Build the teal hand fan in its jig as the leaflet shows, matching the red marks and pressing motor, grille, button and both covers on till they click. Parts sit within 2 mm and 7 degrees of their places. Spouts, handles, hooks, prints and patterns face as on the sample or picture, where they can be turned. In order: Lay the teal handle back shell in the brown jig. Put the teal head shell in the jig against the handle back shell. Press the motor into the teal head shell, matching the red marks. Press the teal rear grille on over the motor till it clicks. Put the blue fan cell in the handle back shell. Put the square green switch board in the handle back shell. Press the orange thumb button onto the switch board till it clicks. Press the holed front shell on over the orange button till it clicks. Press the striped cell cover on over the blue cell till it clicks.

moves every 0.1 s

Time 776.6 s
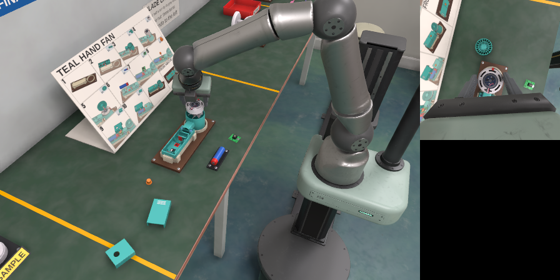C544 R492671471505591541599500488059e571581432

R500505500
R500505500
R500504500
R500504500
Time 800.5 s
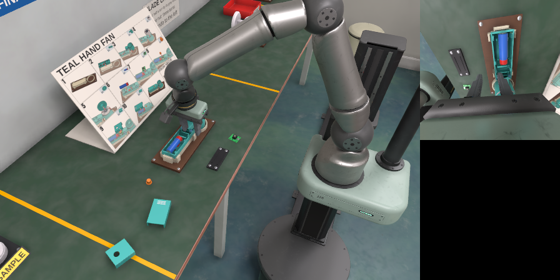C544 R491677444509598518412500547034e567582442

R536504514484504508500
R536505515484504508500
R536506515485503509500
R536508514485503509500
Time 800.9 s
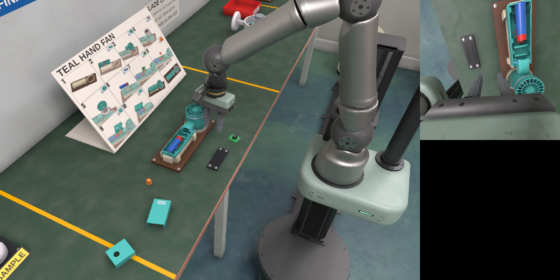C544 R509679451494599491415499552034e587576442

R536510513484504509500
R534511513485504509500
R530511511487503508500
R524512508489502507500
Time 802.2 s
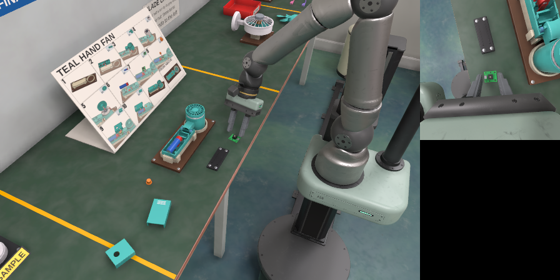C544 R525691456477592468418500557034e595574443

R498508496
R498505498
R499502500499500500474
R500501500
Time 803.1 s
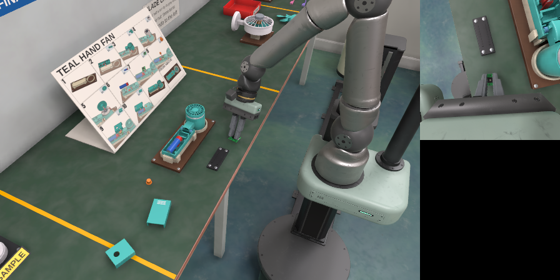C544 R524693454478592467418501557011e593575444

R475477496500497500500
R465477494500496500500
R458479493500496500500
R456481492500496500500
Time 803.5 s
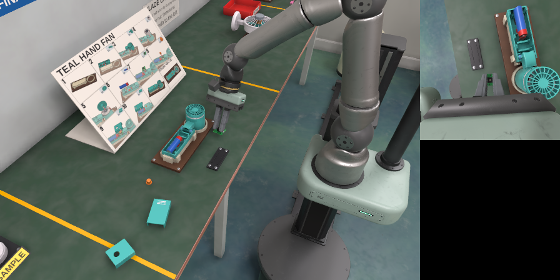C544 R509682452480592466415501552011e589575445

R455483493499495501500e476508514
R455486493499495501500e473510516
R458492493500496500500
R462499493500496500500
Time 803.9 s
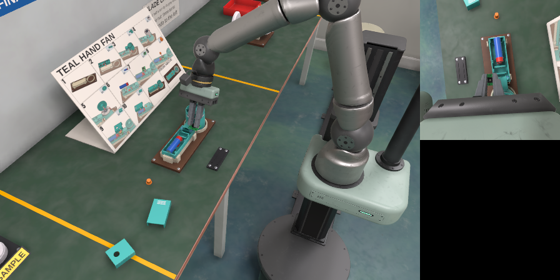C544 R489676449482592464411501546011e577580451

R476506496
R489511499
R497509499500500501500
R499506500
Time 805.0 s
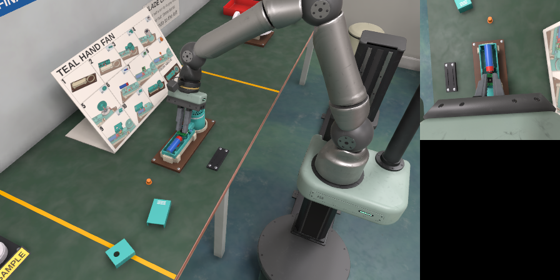C544 R482680448483592464410500544011e570583454

R500505500
R500505500
R500504500
R500504500
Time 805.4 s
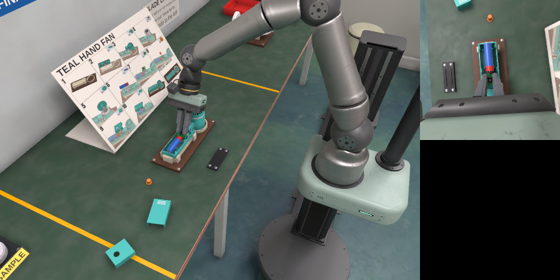C544 R482682448483592464410501544011e569583454

R500503500
hold
hold
R500501500500500500510
R500500500500500500506
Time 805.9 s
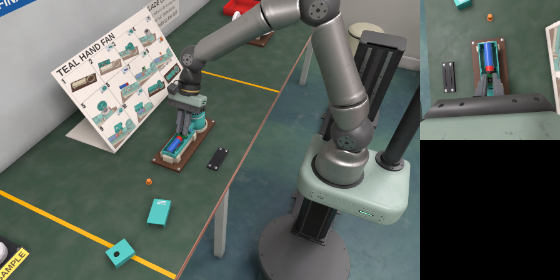C544 R482683448483592464410501544011e569584454

hold
hold
hold
hold
R498490496500502500500
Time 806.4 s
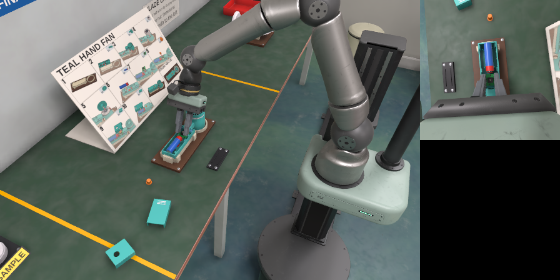C544 R482682448483592464410501544017e569584454

R495481489500505500500
R492482478499510501500
R488488470499514501517
R485493465499516501500
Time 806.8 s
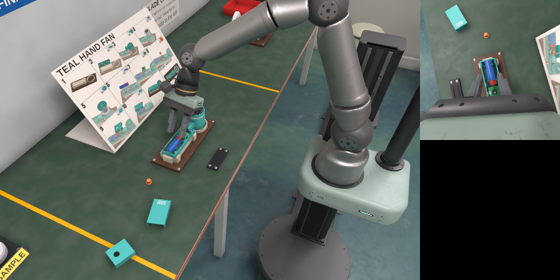C544 R479675439477591466417500556032e572581449

R483497463498517501500
R482501462498517502500
R481506462499517502500
R479513462499516502500
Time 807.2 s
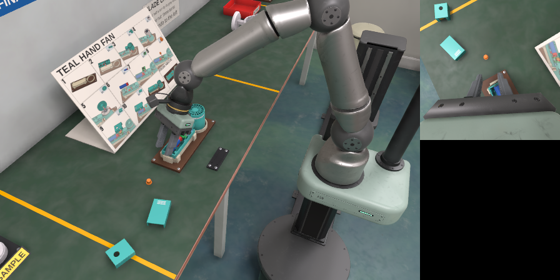C544 R471676422467590471435500576034e570581442

R478519465499514502500
R481522473499510501500
R485522482499505500500
R490518491500502500500
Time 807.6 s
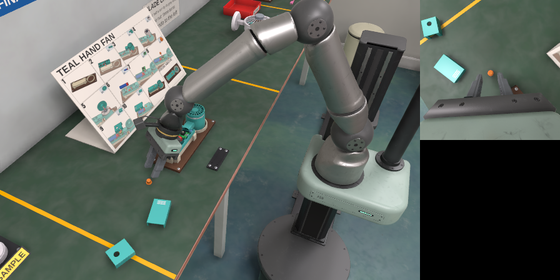C544 R462686410462589475447501585034e561585436

R494512496
R498506498
R499502500
hold
hold
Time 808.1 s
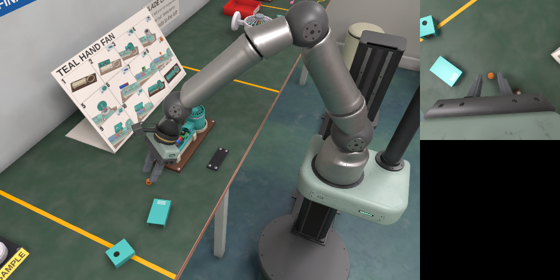C544 R461688409461589476447500585034e558587435

R497506500
R495511499
R495511498
R496508497
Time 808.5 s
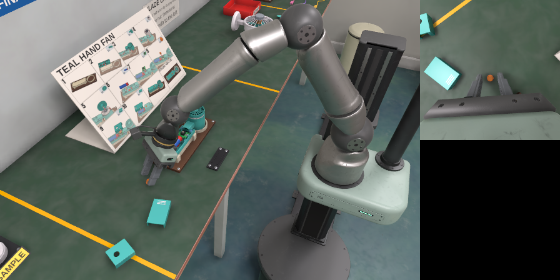C544 R459692409461589476447500585034e555589435

hold
R499502500500500500473
R500500500
R499501500
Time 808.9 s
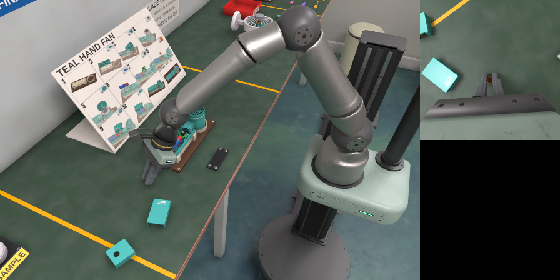C544 R458693408461589476447500585011e554589435

hold
hold
R502488502500501500496
R504474506
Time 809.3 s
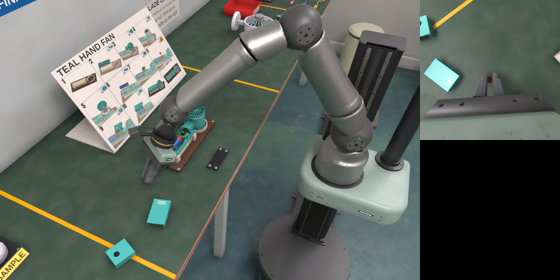C544 R458691408461589476448500585011e555589435

R510466517500503500500
R516466530500506500500
R522472539500508500500
R524480543500509500500
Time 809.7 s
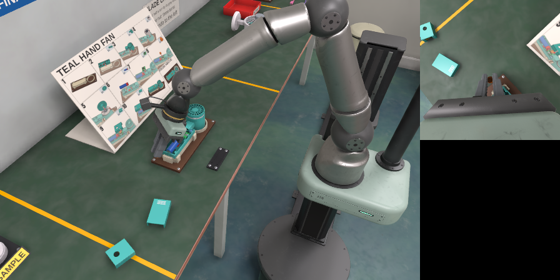C544 R466676423458589480457500590011e568582437

R525488546500510500500
R526494546500510499500
R525499544500509499500
R522504540500508500500
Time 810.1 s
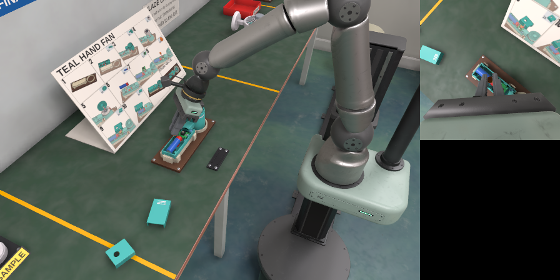C544 R478674442456589486470501595011e580577439

R516507529501506500500
R509509517501504499500
R504508507
R502506503500500500500
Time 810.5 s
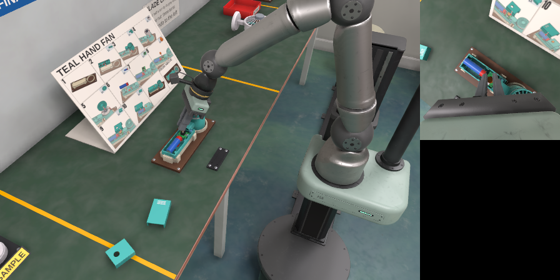C544 R481678449456589488475500597011e582577440

hold
R499501499
hold
R500500500
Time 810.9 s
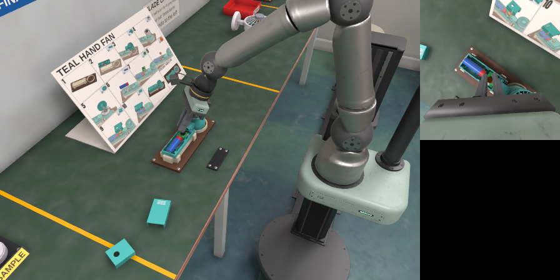C544 R481678449456589488474500597011e582577441

hold
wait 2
R500501500
R500502500
R500504500
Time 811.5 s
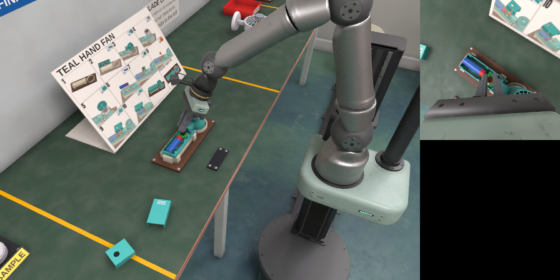C544 R481678449456589488474500597011e581577441

R500504500
R500504500
R500503500
R500502500
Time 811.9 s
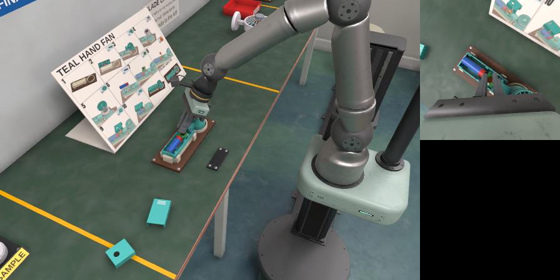C544 R481680449456589488474500597011e581577441

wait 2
R500504500
R500506500
R500508500
R501510500
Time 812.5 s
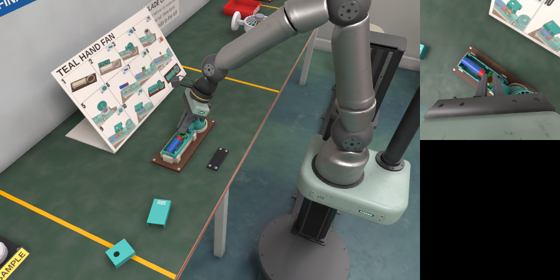C544 R481680449455589488474500597011e581577441

hold
hold
R501505500
R501502500500500499510
R500501500500500499507
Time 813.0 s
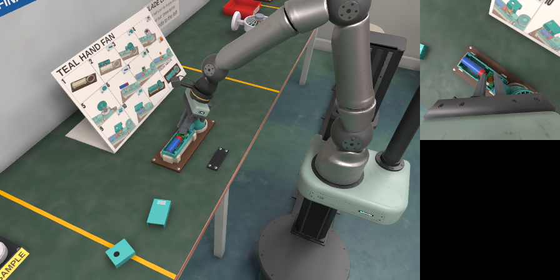C544 R482681449455589488474500597021e581577441

R500499500
R500499500
hold
hold
hold
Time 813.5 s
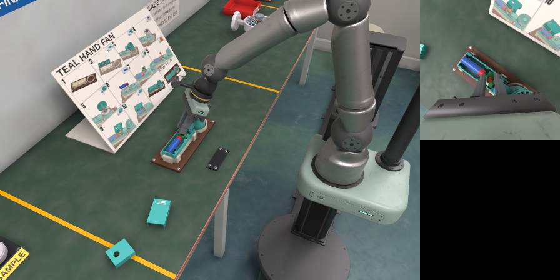C544 R481680449456589488474500597018e581577441

hold
hold
R499488496
R497478490500498500500
R493479475500496500500
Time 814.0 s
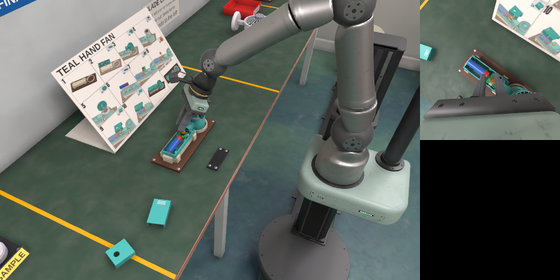C544 R480674446456589487473500596018e583576440

R488486461500494500540
R486492452500493501540
R487497450500493501536
R486500451500493500500e486504496
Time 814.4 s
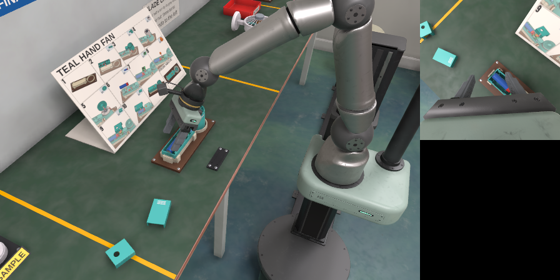C544 R475671425457589483463500593069e581577436

R485502451499492500500
R485504452499492501500
R486505450500493501500
R486505450500493501500
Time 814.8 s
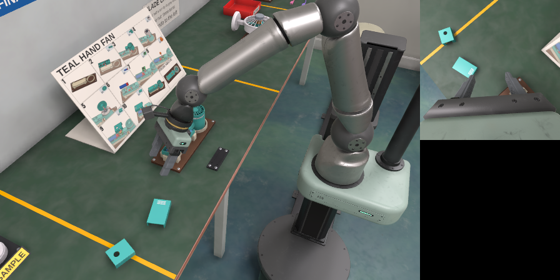C544 R468673403459588478452500588069e572580433

R486506451499492501500
R485508452499493500500
R485509452500493500500
R485510451500493501500
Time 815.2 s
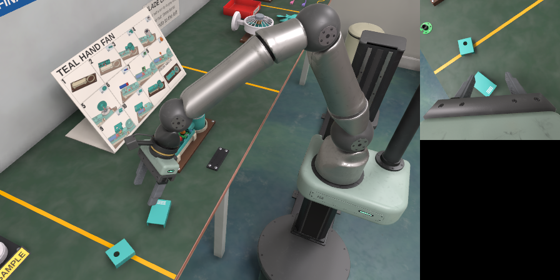C544 R461677381461588473443500582069e562585426

R486510452499493501500
R485512453499493501500
R485514455500494501500
R487514461500495500500
